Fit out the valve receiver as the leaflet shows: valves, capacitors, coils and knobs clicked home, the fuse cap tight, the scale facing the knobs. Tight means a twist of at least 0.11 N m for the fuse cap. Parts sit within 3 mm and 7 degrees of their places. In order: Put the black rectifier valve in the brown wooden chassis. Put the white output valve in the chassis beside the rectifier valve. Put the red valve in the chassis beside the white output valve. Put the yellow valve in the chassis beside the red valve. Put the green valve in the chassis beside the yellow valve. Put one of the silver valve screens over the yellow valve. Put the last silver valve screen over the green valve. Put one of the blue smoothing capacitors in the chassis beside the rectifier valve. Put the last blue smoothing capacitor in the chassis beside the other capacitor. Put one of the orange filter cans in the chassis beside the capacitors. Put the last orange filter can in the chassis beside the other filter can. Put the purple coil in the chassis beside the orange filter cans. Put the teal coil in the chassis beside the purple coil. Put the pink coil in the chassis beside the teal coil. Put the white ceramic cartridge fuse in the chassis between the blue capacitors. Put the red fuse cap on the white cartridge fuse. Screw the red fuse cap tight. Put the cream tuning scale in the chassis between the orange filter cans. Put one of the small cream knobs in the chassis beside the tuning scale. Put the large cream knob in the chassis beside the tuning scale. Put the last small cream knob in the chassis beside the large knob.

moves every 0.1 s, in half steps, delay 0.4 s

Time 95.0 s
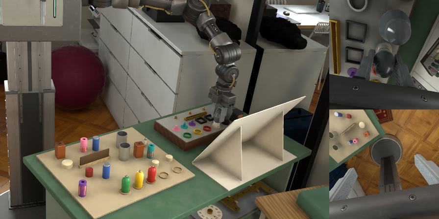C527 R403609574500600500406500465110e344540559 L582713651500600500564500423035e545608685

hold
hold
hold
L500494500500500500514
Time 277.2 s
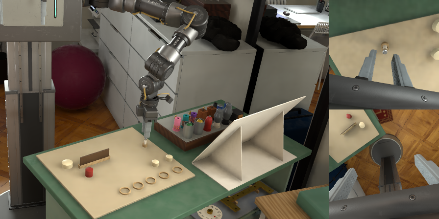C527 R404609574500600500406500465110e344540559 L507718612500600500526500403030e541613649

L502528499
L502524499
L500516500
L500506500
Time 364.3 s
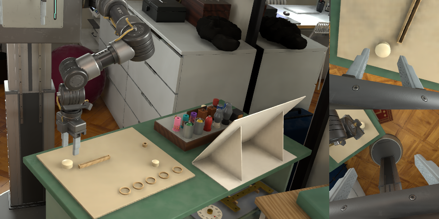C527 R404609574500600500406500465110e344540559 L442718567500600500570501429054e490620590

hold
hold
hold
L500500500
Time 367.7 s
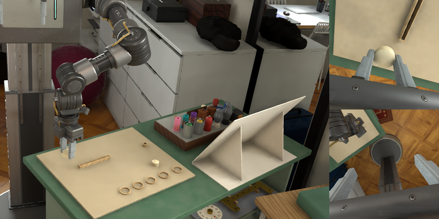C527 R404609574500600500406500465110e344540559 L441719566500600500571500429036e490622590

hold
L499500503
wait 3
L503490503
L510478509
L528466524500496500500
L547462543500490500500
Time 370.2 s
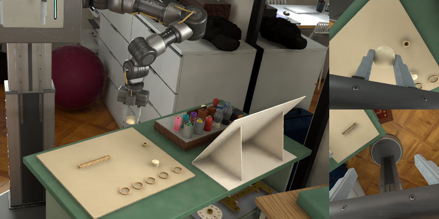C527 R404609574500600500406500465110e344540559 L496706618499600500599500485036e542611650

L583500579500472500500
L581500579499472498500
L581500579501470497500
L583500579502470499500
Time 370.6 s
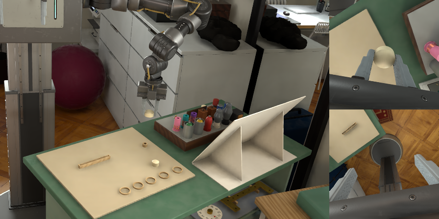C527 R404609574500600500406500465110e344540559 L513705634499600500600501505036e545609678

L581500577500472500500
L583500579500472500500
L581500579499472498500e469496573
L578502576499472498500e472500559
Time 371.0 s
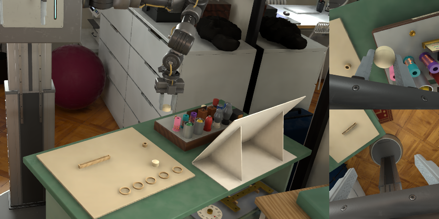C527 R404609574500600500406500465110e344540559 L530706650500600500597500526036e541606701

L566514566500478500500e479502537
L553526549502486499500e492500513
L534540530
L516546515
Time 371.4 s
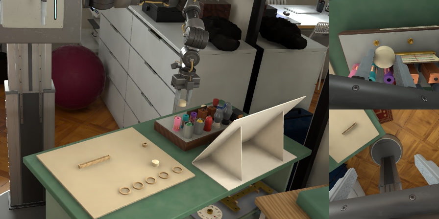C527 R404609574500600500406500465110e344541560 L547706665500600500590500544036e536605717

L503538503
L500526500
L500512500
hold
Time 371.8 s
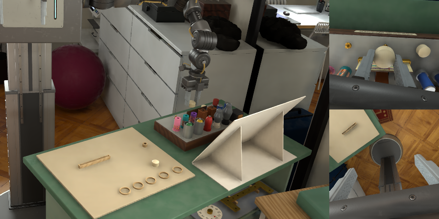C527 R404609574500600500406500465110e344540559 L555713673500600501587500550036e536605716

hold
hold
hold
hold
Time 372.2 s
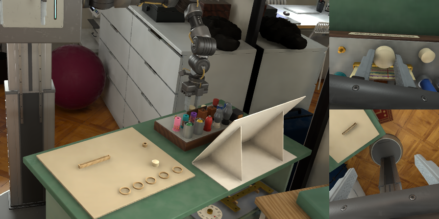C527 R404609574500600500406500465110e344540559 L555717673500600501587500550036e537606714

L497502499
L497506499
L497510499
L498512501
L498512501
L498514501
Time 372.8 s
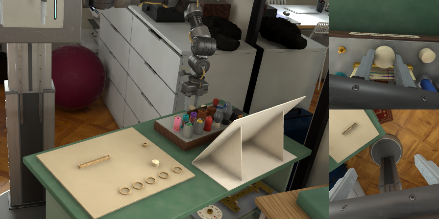C527 R404609574500600500406500465110e344540559 L555717673500600500587500550036e537606714

L498514501
L498514501
hold
hold
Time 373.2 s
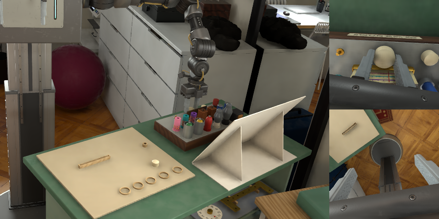C527 R404609574500600500406500465110e344540559 L555720673500600500587500550036e537606712

L498504501
L498500501
L498498501
hold
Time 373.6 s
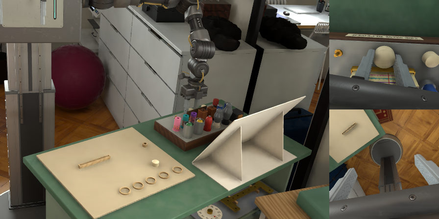C527 R404609574500600500406500465110e344540559 L555721673500600500587500550036e538606711

hold
hold
hold
L498498501500500500514
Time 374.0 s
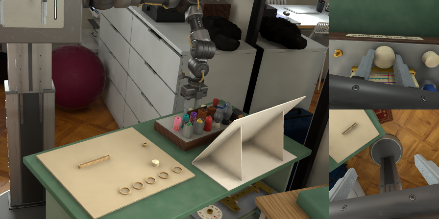C527 R404609574500600500406500465110e344540559 L555721673500600500587500550036e538606712

L498498501500500500512
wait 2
L499494498
L499484498
L498464494
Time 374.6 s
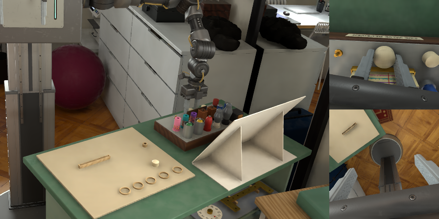C527 R404609574500600500406500465110e344540559 L555721673500600500587500549048e538606712

L495440487
L487428469500504500500
L479426446500514500500
L472438427500524500493
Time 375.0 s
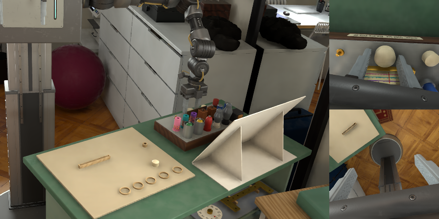C527 R404609574500600500406500465110e344540559 L555718672500600500587500550048e537605714

L467454414500532500500
L465472406501538502500
L465486406501540502500
L463494407500538500500
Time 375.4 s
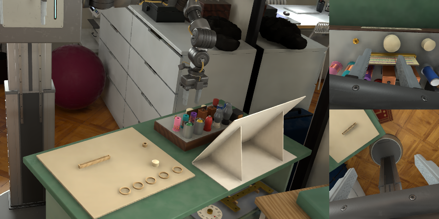C527 R404609574500600500406500465110e344540559 L552704665500600500590500544048e536604715

L463498407500538500500
L463500407500538500500
L465502406500538500500
L465504408500538500500
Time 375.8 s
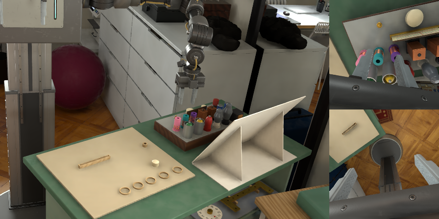C527 R404609574500600500406500465110e344540559 L545699647500600500598500520041e542605700

L465506408500538500500
L463508409500536500500e500506398
L463510409500538500500e495506402
L463514407498538501500e489504398
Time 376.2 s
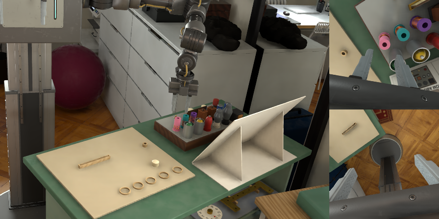C527 R404609574500600500406500465110e344540559 L537699628500600500600500493041e545607681

L463518409500538500500e484510406
L465524408500536500500e478512402
L463532409500536500500e471518402
L467544414500534500500
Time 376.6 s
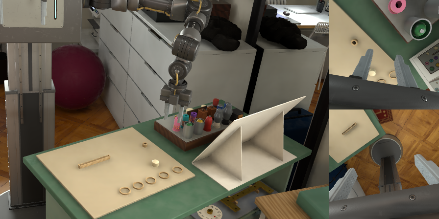C527 R404609574500600500406500465110e344540559 L530701609500600500594500466041e544608660

L471554425498526501500
L479564448498514501500
L487564471
L496554489499500498500
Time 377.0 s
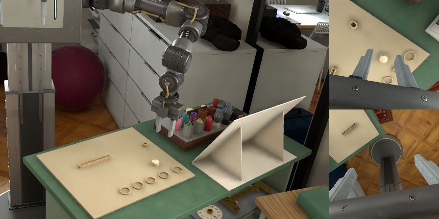C527 R404609574500600500406500465110e344540559 L522707590500600501582501443041e538612640

L500536500499500498500
L501520502
hold
hold
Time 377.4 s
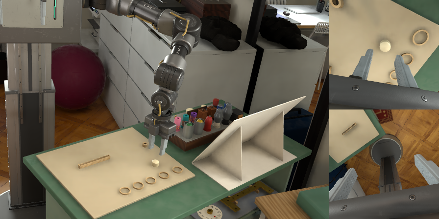C527 R404609574500600500406500465110e344540559 L518719581499600501577501436041e533620631

hold
L500508500
L503518501
L503528503
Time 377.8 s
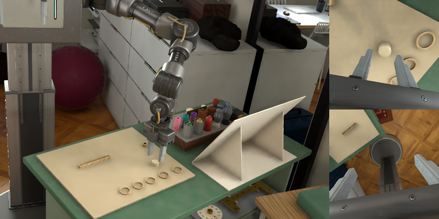C527 R404609574500600500406500465110e344540559 L518723581500600500577500436041e532621631

L501532504
L501528502
L500518500
L500508500
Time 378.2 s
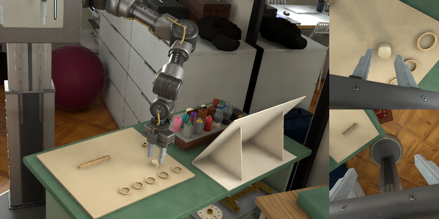C527 R404609574500600500406500465110e344540559 L518726581500600500577500436041e532623630

hold
hold
L500500500500500500460
L500500500500500500460
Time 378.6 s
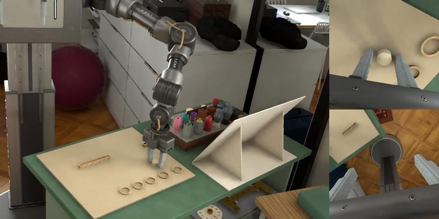C527 R404609574500600500406500465110e344540559 L519731581500600500577500436041e531626630

L500500500500500500462
hold
hold
hold
L500496500
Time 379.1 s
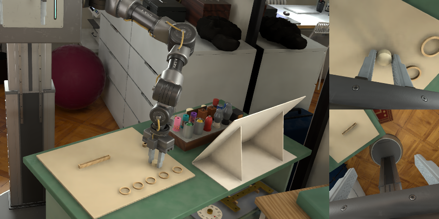C527 R404609574500600500406500465110e344540559 L519731581500600500577500436025e531626630

L500490500
L500480500
L500468500
L500460500
L498460501e508472506
L498466501e507472502
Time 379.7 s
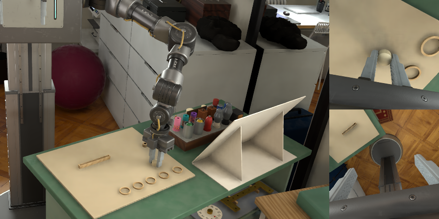C527 R404609574500600500406500465110e344540559 L519730581500600500577500436024e531625630

L498476501
L500486500
hold
hold
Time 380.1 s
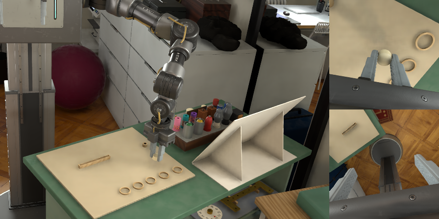C527 R404609574500600500406500465110e344540559 L519722581500600500577500436024e533620631

hold
hold
L501488502
L500476506
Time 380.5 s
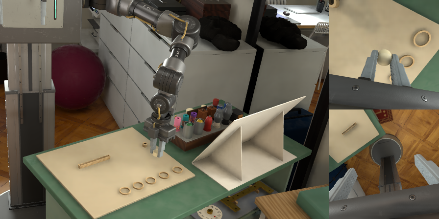C527 R404609574500600500406500465110e344540559 L519719581500600500577500436024e533618631

L506458523
L510448545500502500500
L517448571500504500500
L522456592501506502500
L524468602501506502500
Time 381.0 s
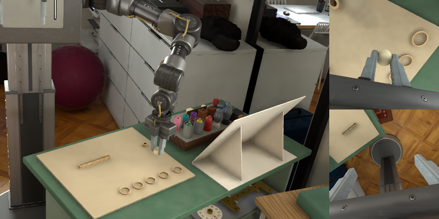C527 R404609574500600500406500465110e344540559 L519715583500600500577500436024e535616634

L526476608501508502500
L526484608500508500500
L526488608500508500500
L524492608502508499500
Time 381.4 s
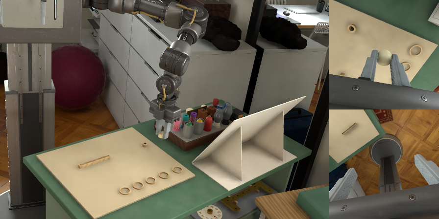C527 R404609574500600500406500465110e344540559 L523706600500600500574500433024e542610652

L526496610502508499500
L526498610501508502500
L526502610501506502500
L526506610500506500500
